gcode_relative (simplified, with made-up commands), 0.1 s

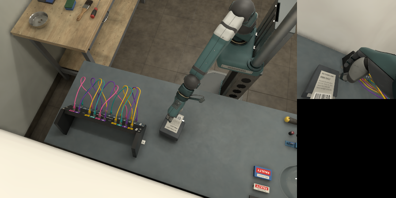R 303 613 1036, 2 18 -98, 45 88 17, 14, tips 15 26 124, 15 67 125, 6 43 75. Base. Camera 279 937 2090, 16 -34 -93, -95 -31 -5

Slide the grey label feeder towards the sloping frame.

G91 G1 X-17.7 Y2.5 Z-9.2 A-2.1 B-2.4 C4.6 S14.0
